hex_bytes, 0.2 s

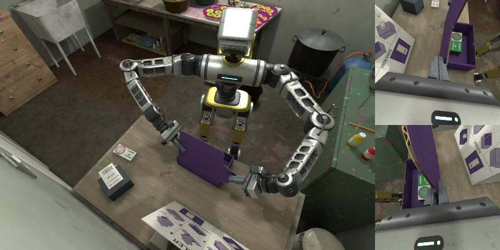R -54 772 446, 62 61 -49, -51 -15 -84, 7. L 147 769 294, -72 60 34, 53 16 84, 0. Base. Camera 969, -4 80 60, 100 5 0

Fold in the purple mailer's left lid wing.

800800800800800800FFF8048C880F800800800C9F800800800
